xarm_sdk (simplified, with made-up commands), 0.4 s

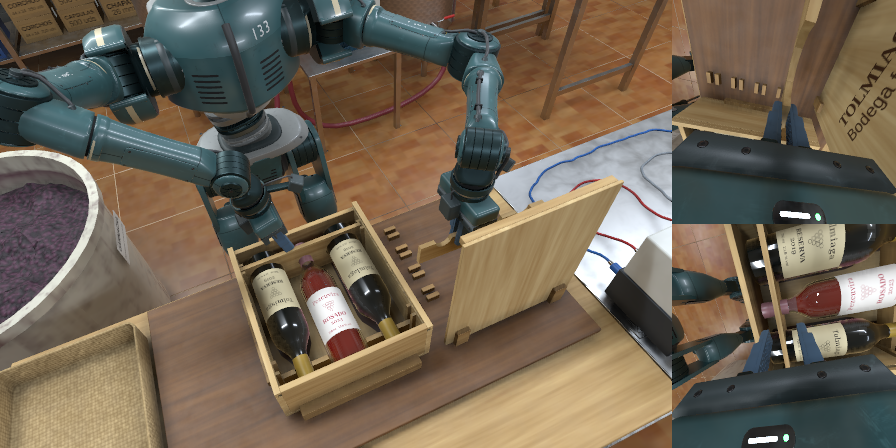R 376 -35 179, -2 25 -97, 100 4 -1, 36. L 533 262 194, -1 -5 -100, 100 0 -1, 8. Base. Camera 950 -92 876, -61 18 -77, 39 92 -9
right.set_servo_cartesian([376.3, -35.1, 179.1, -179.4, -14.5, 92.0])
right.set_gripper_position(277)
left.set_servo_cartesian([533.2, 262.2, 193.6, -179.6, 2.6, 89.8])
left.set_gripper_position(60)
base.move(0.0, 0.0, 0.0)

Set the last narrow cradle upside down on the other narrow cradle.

right.set_servo_cartesian([388.4, -34.5, 192.9, -177.4, -32.3, 93.7])
left.set_servo_cartesian([515.8, 222.7, 253.7, -179.5, 16.5, 89.8])
left.set_gripper_position(0)
base.move(0.0, 0.1, 0.0)
